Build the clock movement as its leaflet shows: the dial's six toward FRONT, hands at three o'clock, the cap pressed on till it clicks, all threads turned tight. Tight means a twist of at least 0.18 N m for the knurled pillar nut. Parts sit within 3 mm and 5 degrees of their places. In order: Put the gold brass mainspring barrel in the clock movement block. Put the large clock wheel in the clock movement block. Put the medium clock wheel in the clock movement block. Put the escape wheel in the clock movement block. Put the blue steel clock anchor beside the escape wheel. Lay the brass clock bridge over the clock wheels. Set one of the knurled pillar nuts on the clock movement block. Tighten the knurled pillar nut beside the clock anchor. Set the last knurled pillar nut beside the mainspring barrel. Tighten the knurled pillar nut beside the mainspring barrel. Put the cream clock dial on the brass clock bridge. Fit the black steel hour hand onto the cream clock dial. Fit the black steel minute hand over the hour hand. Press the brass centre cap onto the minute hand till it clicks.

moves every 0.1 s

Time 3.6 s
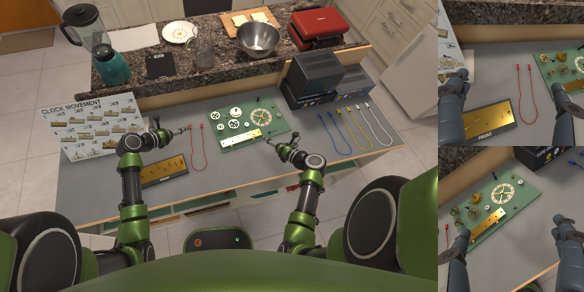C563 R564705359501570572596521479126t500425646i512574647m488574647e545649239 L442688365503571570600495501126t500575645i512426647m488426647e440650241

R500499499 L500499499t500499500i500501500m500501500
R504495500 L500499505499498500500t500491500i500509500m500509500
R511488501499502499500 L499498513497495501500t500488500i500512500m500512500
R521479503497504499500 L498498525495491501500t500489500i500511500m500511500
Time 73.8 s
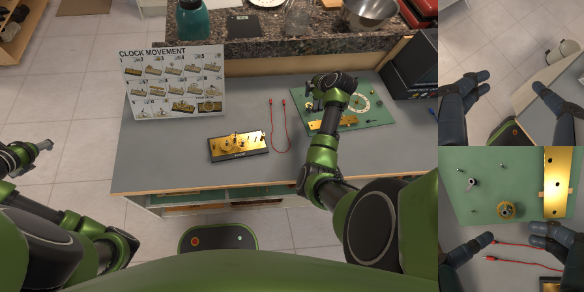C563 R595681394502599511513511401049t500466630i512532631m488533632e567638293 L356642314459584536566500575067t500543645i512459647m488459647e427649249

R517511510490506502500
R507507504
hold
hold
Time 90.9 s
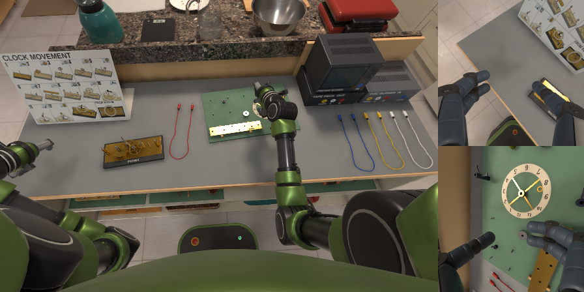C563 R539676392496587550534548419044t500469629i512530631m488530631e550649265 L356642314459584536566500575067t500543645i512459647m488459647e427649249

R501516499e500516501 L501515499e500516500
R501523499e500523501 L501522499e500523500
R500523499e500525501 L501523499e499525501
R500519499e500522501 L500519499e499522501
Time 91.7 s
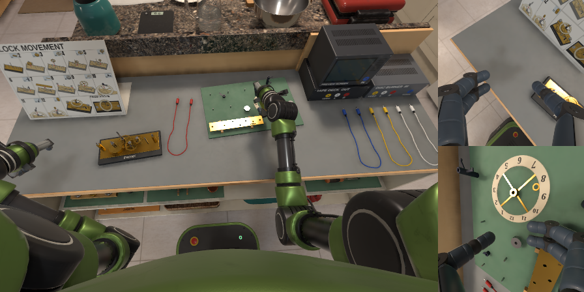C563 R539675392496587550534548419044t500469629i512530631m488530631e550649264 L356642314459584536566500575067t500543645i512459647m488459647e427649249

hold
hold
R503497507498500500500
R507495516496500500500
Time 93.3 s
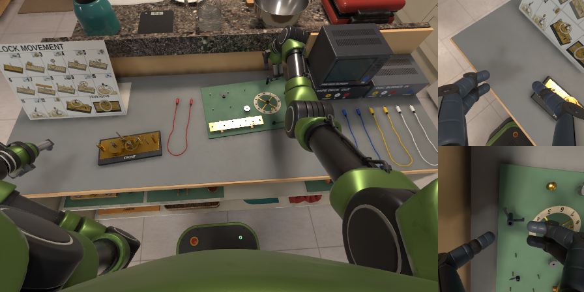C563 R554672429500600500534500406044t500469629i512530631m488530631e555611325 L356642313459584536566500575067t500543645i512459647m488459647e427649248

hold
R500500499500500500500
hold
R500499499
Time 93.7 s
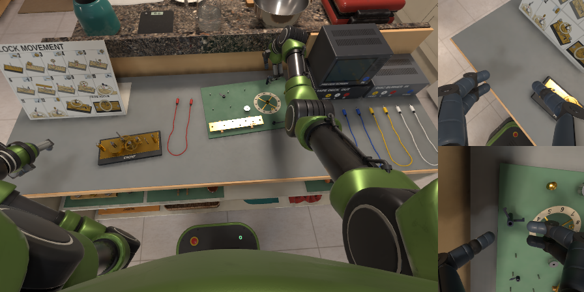C563 R554672429500600500534500406044t500469629i512530631m488530631e555610326 L356642313459584536566500575067t500543645i512459647m488459647e427649248

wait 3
R500498498
hold
R500499498
hold
hold
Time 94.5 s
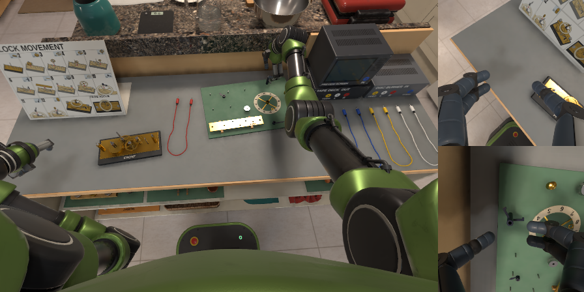C563 R554672429500600500534500406044t500469629i512530631m488530631e555611326 L356642313459584536566500575067t500543645i512459647m488459647e427649248

hold
R500503499500499500500t500508500i500491499m500491500
R499507499500498499500t500512500i500487499m500488500
R499511499500498499500
R499513499500498500500t500502499i500498499m500498499
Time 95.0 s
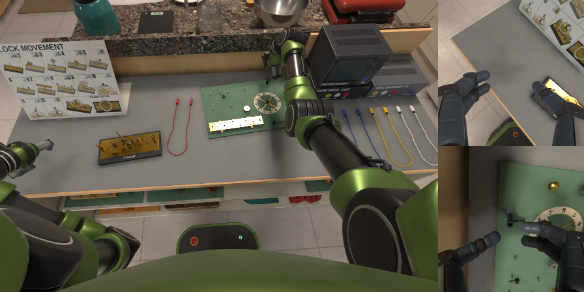C563 R553674429500600500535500406028t500477629i512522631m488522631e554610326 L356642313459584536566500575067t500543645i512459647m488459647e427649248

R500512499t500502500i500498500m500497500
R501509499t500502499i500499500m500498499
Rt500506498i500496499m500495499
Rt500500501i500500501m500499500
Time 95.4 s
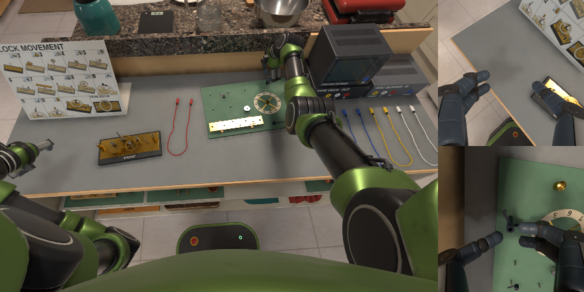C563 R553678429500600500537500407021t500480629i512519630m488518630e555609327 L356642313459584536566500575067t500543645i512459647m488459647e427649248

Rt500502499i500498499m500498499
Rt500499502i500500501m500501501
hold
Rt500503501i500497501m500497501
Rt500505500i500495500m500495500
Rt500505500i500495500
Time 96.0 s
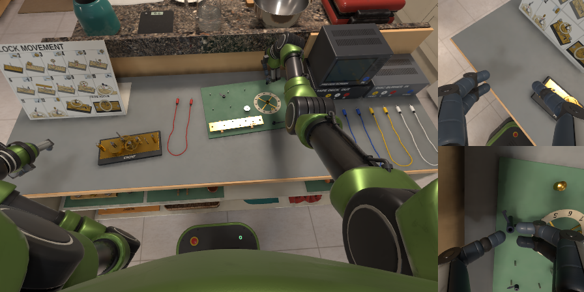C563 R553678429500600500537500407012t500485629i512515631m488514631e555609327 L356642313459584536566500575067t500543645i512459647m488459647e427649248

Rt500505500i500495500m500495500
Rt500505500i500495500m500495500
Rt500505500i500495500m500495500
Rt500505500i500495500m500495500
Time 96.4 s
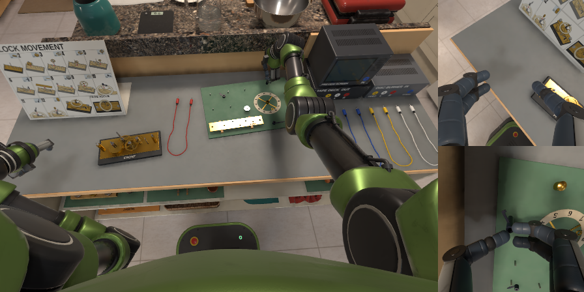C563 R553678429500600500537500407002t500490629i512510631m488508631e555609327 L356642313459584536566500575067t500543645i512459647m488459647e427649248

Rt500505500i500498500m500495500
Rt500501498i500498498m500499499
Rt500503496i500496496m500499498
Rt500504496i500494496m500499498
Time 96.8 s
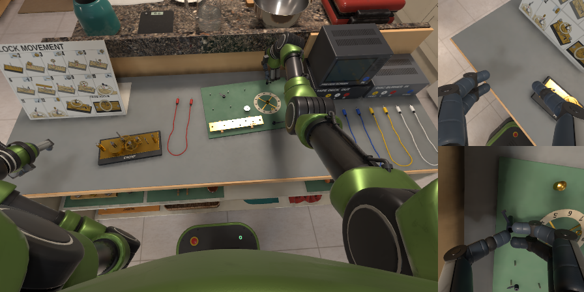C563 R553678429500600500537500407000t500491629i512510631m488506629e555609327 L356642313459584536566500575067t500543645i512459647m488459647e427649248

Rt500502499i500496498m500501500
Rm500500501
hold
hold
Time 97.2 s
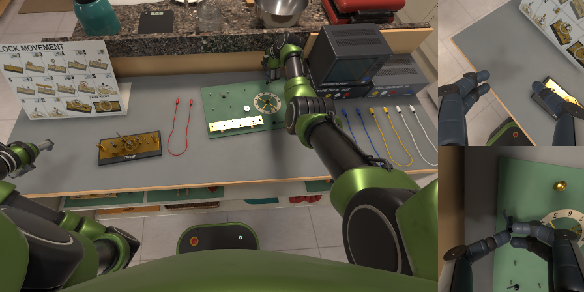C563 R553678429500600500537500407000t500491629i512510631m488506630e555609327 L356642313459584536566500575067t500543645i512459647m488459647e427649248

R500498499
R500496499
R500495499
R500494498
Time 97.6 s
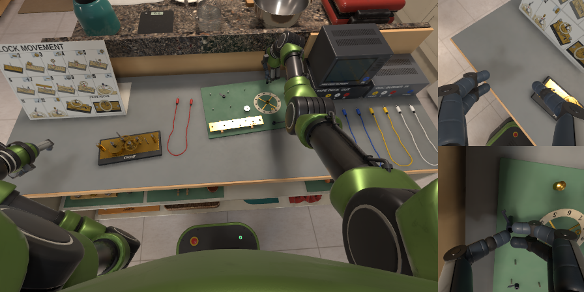C563 R553677429500600500537500407000t500491629i512510631m488506630e555609327 L356642313459584536566500575067t500543645i512459647m488459647e427649248

R500493498
R501492498
R501491499
R501490499
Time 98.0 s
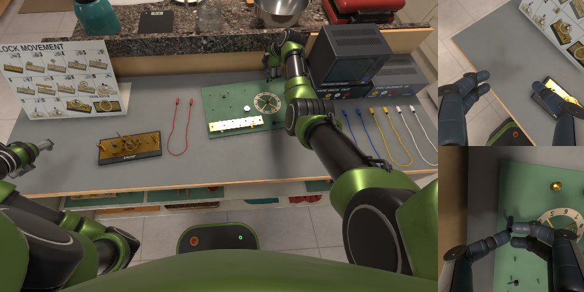C563 R553675429500600500537500407000t500491629i512510631m488506630e555610326 L356642313459584536566500575067t500543645i512459647m488459647e427649248

R500489499
R500489499
R500492498
R500494498
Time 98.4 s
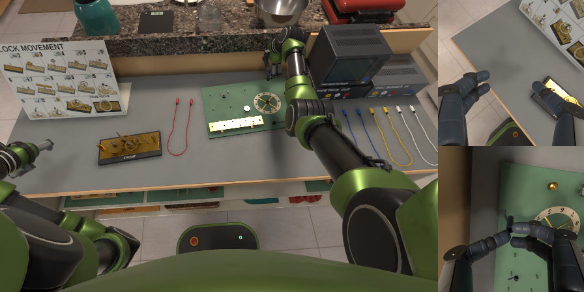C563 R553672429500600500537500407000t500491629i512510631m488506630e554610326 L356642313459584536566500575067t500543645i512459647m488459647e427649248

hold
hold
hold
R501497494
R501494488
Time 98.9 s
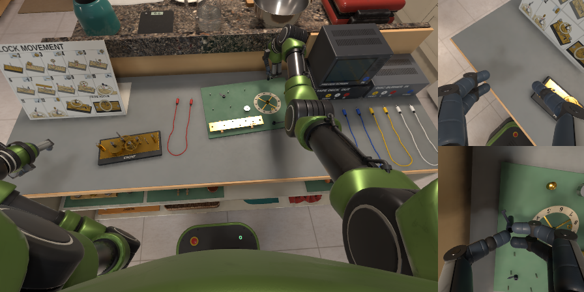C563 R553671429500600500537500407000t500491629i512510631m488506630e554611325 L356642313459584536566500575067t500543645i512459647m488459647e427649248

R502494479500501500500
R502496472
R503499467t500503498i500495497m500500499
R503500466t500504498m500499499
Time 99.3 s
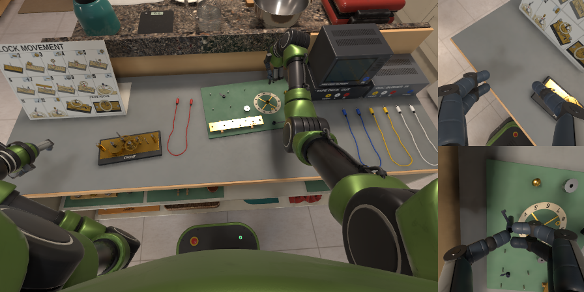C563 R554670421500600500536500407000t500491629i512510631m488506630e554621317 L356642313459584536566500575067t500543645i512459647m488459647e427649248

R503502471t500505498i500494497m500498499
R502504478t500506497m500498499
R501504487t500505497m500499499
Rt500502498i500495497m500501500
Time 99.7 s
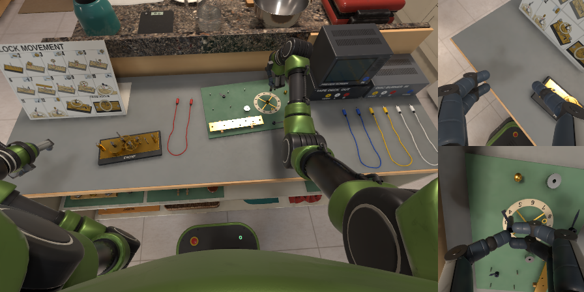C563 R554671412500600500536500407000t500492629i512510631m488504629e554628310 L356642314459584536566500575067t500543645i512459647m488459647e427649249

Rt500502499
hold
hold
R501498499
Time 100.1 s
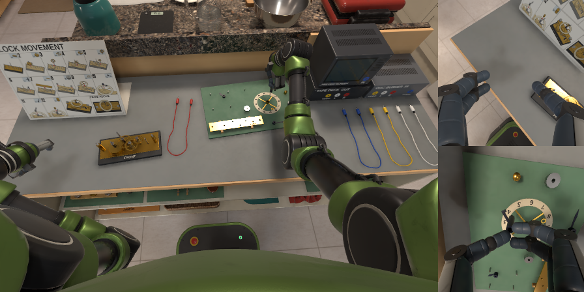C563 R554671411500600500536500407000t500491629i512510631m488505629e554628310 L356642313459584536566500575067t500543645i512459647m488459647e427649248

R501496499 L500496499
R501491499e500493501 L500492499e499493501
R500486499e500486501 L500486499e500486500
R500480499e500479500 L501480499e501479500
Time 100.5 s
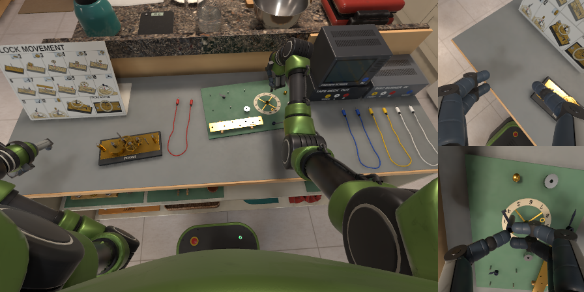C563 R555671411500600500536500407000t500491630i512510631m488505629e554628310 L356642313459584536566500575067t500543645i512459647m488459647e426649249

R500475498e500476501 L501475498e500476501
R500470499e500474501 L501469498e497475502
R501469499e500474502 L500469499e496474502
R501471499e500474502 L500472499e498475502
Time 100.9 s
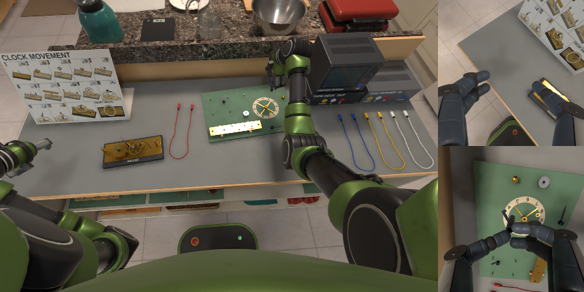C563 R554670411500600500536500407000t500491630i512510631m488505629e554628310 L356640313459584536566500575067t500543645i512459647m488459647e426649249

R501474499e500474501 L500475499e499475501
R500474499e500474501 L501475499e500475500
R500475499e500474501 L501475499e500475500
R500474499e500474501 L501475499e500475500
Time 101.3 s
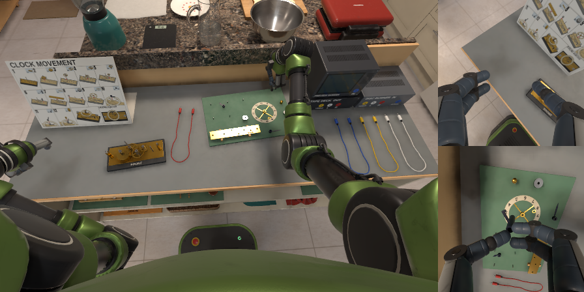C563 R554669411500600500536500407000t500491630i512510631m488505629e554627310 L356640313459584536566500575067t500543645i512459647m488459647e426648249

R500475499e500474501 L500475499e500475500
R500474499e500474501 L500474499e500475500
R501474499e500474501 L500474499e499475501
R501475499e500475501 L501475499e500475500
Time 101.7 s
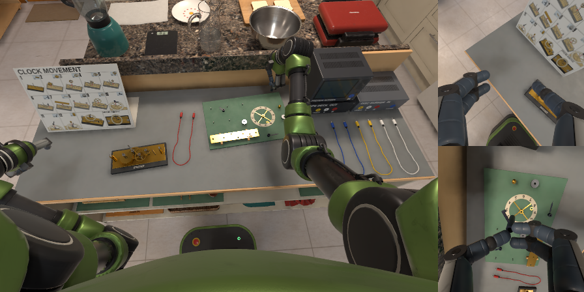C563 R554669411500600500536500407000t500491630i512510631m488505629e554628310 L356640313459584536566500575067t500543645i512459647m488459647e426649249

R501474499e500475501 L501475499e500475500
R500475499e500475501 L501476498e501475500
R500475499e500475501 L500476498e500475500
R500475499e500475501 L500475499e499475501
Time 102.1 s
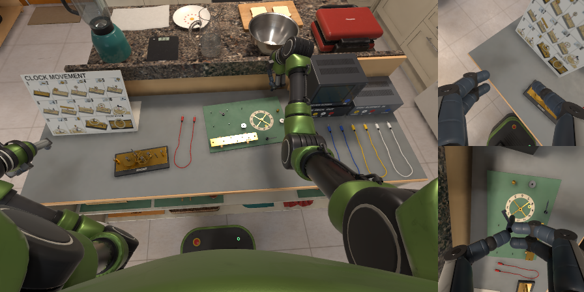C563 R554669411500600500536500407000t500491630i512510631m488505629e554628310 L356640313459584536566500575067t500543645i512459647m488459647e426649249

R501475499e500475501 L500475499e500475501
R501475499e500475501 L501474499e500475501
R501475499e500475501 L501475499e500475500
R500475498e500475501 L501475499e500475500
